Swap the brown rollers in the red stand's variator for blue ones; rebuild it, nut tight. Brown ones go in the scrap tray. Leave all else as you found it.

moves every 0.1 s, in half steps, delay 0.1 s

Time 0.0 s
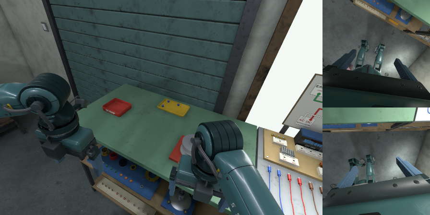C536 R526604296500600500596499471110e538566223 L451594309500600500596500471110e379552295

hold
R500496500 L500496500
R500482500e500482500 L500482500e500482500
R500466500e500464500 L500466500e500464500
R500454500e500456500 L500454500e500456500
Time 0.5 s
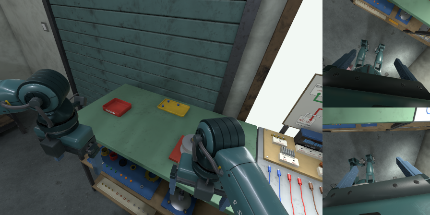C536 R526601296500600499596499471110e538565223 L451591310500600500596500471110e379551295

R500448500e496454501 L500448500e502458499
R500450500e496456501 L500450500e502458499
R500456500e500458500 L500458500e500458500
R500460500e502460499 L500460500e500458500
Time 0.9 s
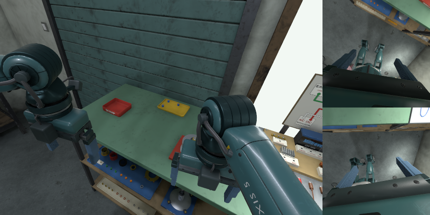C536 R526590296500600500596499471110e537555223 L451580310500600500596500471110e379542295

R500462500e500460500 L500462500e500458500
R500468500e502462499 L500466500e498460501
R500478500e504470499 L500478500e497466503
hold
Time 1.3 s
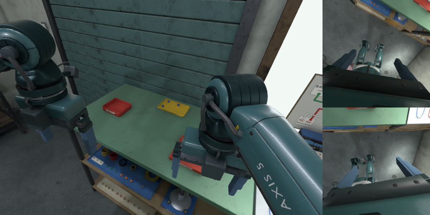C536 R526582296501600500596499471110e537546223 L451572309500600500596500471110e379533295

hold
hold
hold
hold
R500500500 B501500498
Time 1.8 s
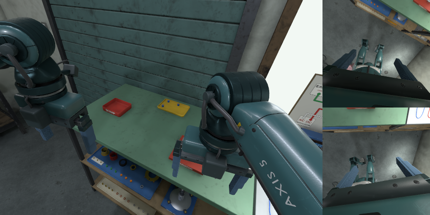C536 R526582296500600499596499471110e538544223 L451572310500600500596500471110e378531295

B503501493
B505503484
B508505474
B512506466
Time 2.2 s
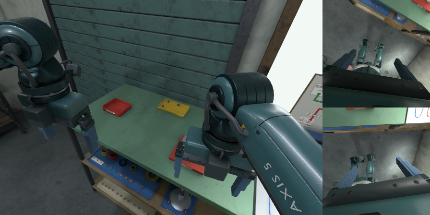C536 R527582294501600500595499469110e538544222 L453572310500600500595500468110e380531297

B515506458
B518507450
B520509443
B522510437
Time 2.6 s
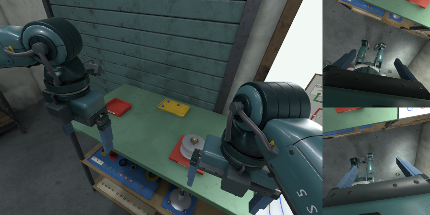C536 R534582288500600500590499457110e536544214 L463572312500600500590500457110e388531309

B524510431
B526511427
B527511424
B527512422
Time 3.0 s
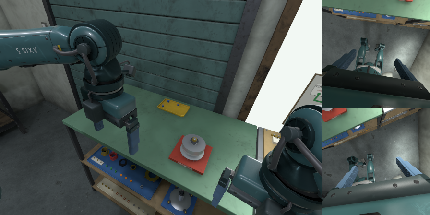C536 R544582275500600500580500439110e530544202 L479572314500600500579500439110e405531325

B528512419
B529512418
B529511419
B528511421
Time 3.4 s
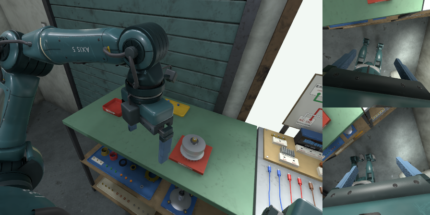C536 R551582257500600500563500422110e520544190 L497572311500600500562500422110e429531340

B527511423
B525511427
B524510432
B522510438
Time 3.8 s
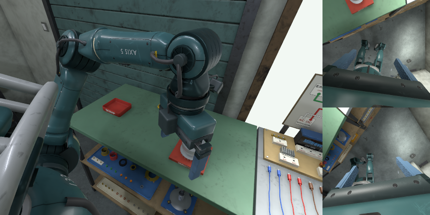C536 R554582239500600500543500409110e508544181 L514572304499600500542500409110e455531348

B520509444
B517508450
B514506458
B511505466
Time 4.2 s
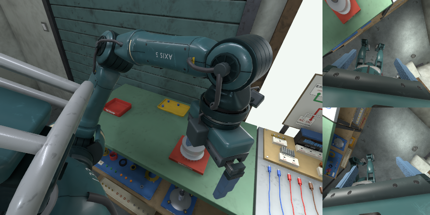C536 R553582226500600499526500403110e498544177 L526572296499600500526500403110e475531350

B509504475
B506503484
B503502492
hold
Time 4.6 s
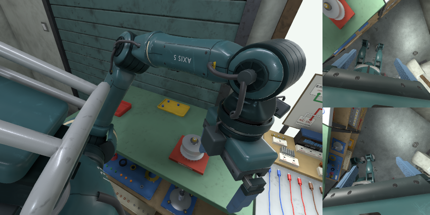C536 R552582219500600499518499402110e493544175 L531572292499600500518500402110e484531350

hold
hold
hold
hold
L499500496498502501500
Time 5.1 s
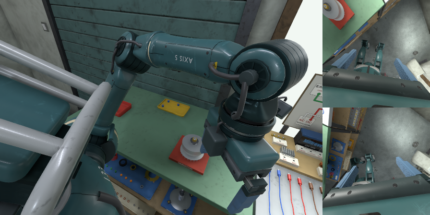C536 R552582219500600499518499402110e493544175 L531572292500600500517500402110e485531350

L499500490492502502500
L497502484486504502500e500502508
L495502476482508501500e499502511
L494500466476510503500e500504515
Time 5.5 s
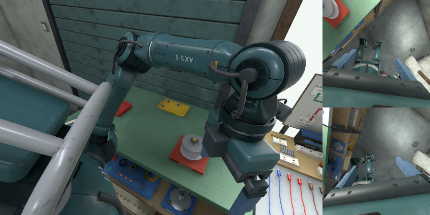C536 R552582219500600499518499402110e493544175 L530572289498600493515493401110e485531351

L492496459468510505500e503506518
L491490455462510505500e503506522
L491484450457510504500e504508526
L490474445451508504500e504510528
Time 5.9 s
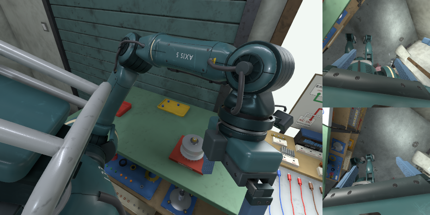C536 R552582219500600499518499402110e493544175 L528571280493595469508469405110e485532354

L491464442447506504500e503512530
L493452443442504503500e503514532
L498440446439500504500e505516536
L505426455435496505500e503518539
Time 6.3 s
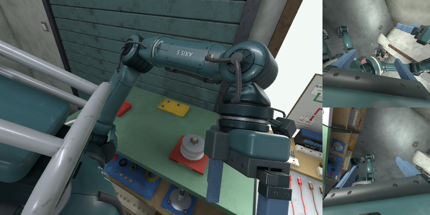C536 R552582219500600499518499402110e493544175 L526562267489574434506434425110e486534361

L515414466433490506500e502520541
L527408479433482506500e501522544
L541404496435474507500e499524544
L555404515436466509500e497526545
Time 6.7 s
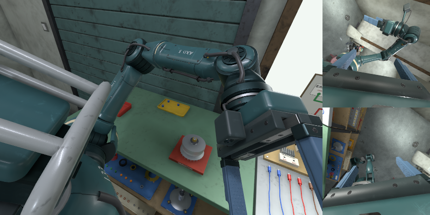C536 R552582219500600499518499402110e493544175 L531543261495533406515407467110e487538369

L569414536439460512500e495528545
L582428557444454517500e495530547
L591448575453450523500e495532545
L596474590459446529500e492532544
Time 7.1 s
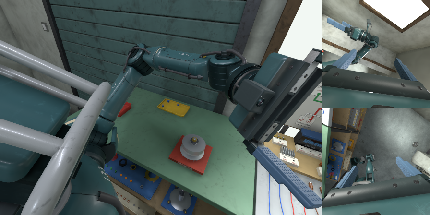C536 R552582219500600499518499402110e493544175 L547525270525492404529406516110e486544379

L598504602467442535500e490534545
L592536612477442540500e488536543
L580564614485446546500e487536541
L574582614487450554500e491534534
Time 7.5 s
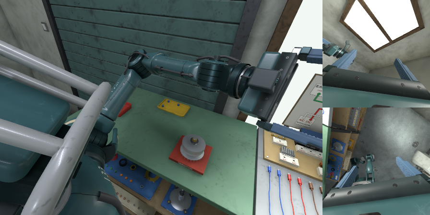C536 R552582219500600499518499402110e493544175 L567529292566486426539422549110e484552388

L571590617487450560500e497532526
L562600621487450562500e501534523
L546610624489452562500e501534523
L524616622491454561500e498534521
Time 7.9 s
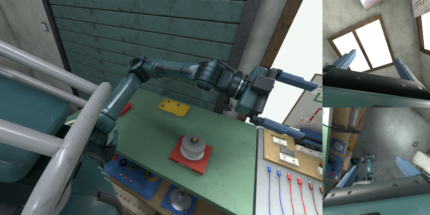C536 R552582219500600499518499402110e493544175 L582550318588517456546447571110e483559395

L506620615493458561500e498534520
L486618605495462560500e497532518
L469616597498466561500e495530518
L453608587499470559500e494528516
